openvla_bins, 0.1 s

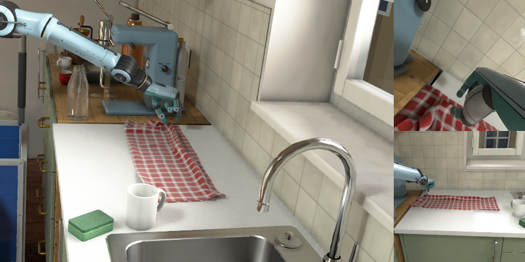R -95 -50 2027, 18 89 41, 95 -27 16, 15, tips 18 33 148, 18 78 149, 8 52 88, -12 48 78, -25 46 71. Camera 711, 11 -93 -34

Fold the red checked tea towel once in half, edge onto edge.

130 127 126 130 138 137 33 128 128 128 128 128 128 128 128 128 128 128 128 128 128 128
